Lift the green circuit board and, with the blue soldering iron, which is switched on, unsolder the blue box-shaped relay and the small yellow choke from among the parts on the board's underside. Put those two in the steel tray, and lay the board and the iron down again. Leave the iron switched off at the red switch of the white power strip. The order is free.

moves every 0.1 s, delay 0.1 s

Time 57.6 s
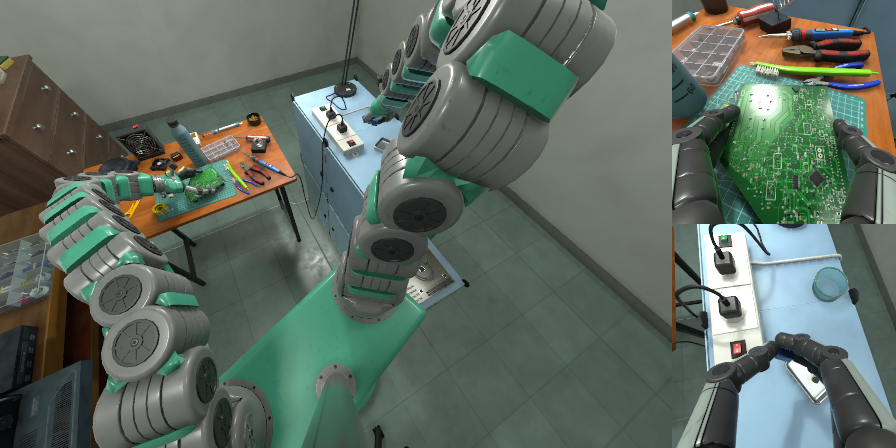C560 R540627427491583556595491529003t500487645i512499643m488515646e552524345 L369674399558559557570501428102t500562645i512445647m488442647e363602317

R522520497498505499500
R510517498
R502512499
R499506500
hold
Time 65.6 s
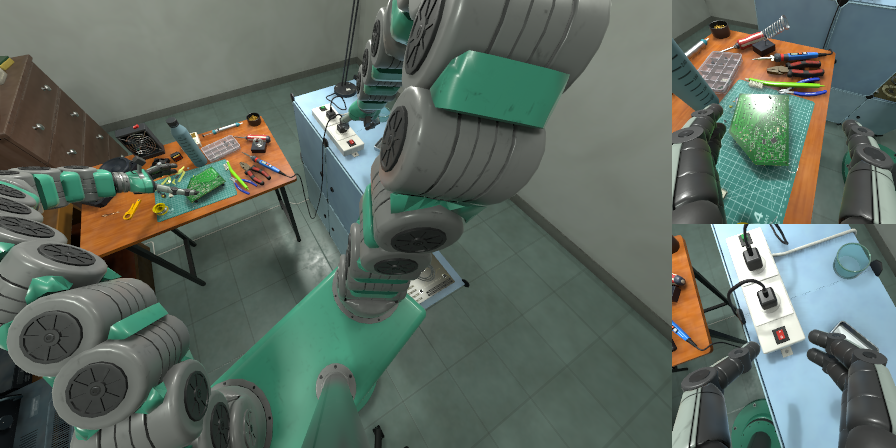C560 R519622416491584553598500518052t500465646i512534646m488534647e531517337 L366650381557559557570501428126t500575645i512426646m488426647e358576298

hold
hold
hold
hold
hold
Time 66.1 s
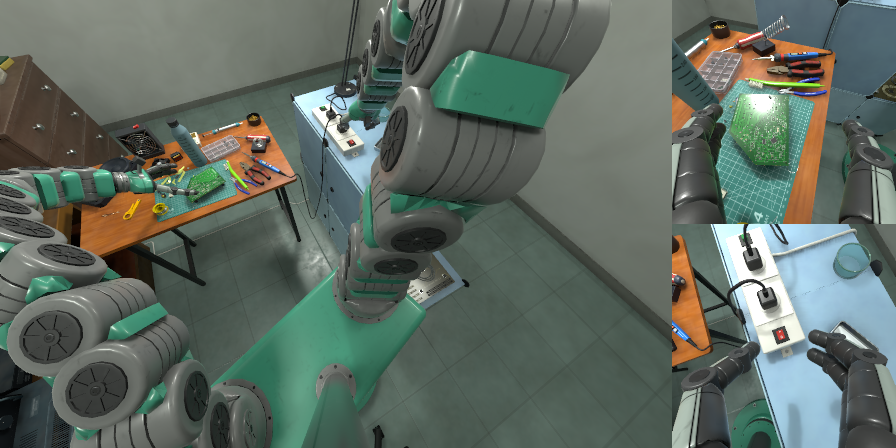C560 R519622416491584553598500518052t500465646i512534646m488534647e531517337 L366650381557559557570501428126t500575645i512426646m488426647e358576298

hold
hold
hold
hold
hold
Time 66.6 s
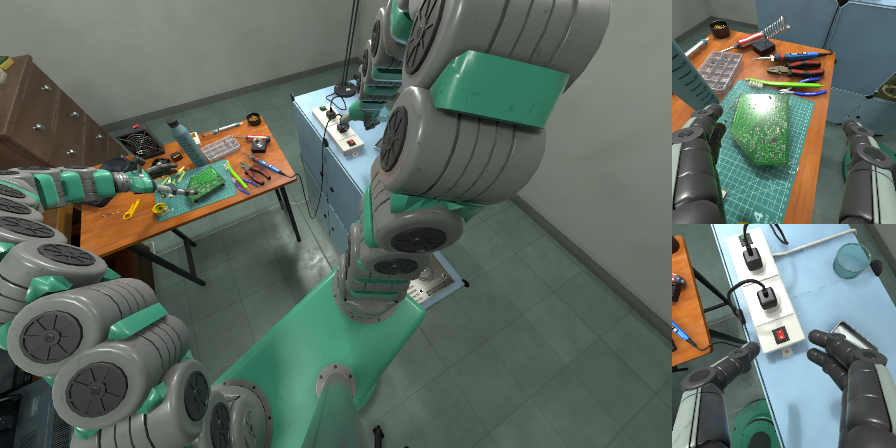C560 R519622416491584553598500518052t500465646i512534646m488534647e531517337 L366650381557559557570501428126t500575645i512426646m488426647e358576298

done
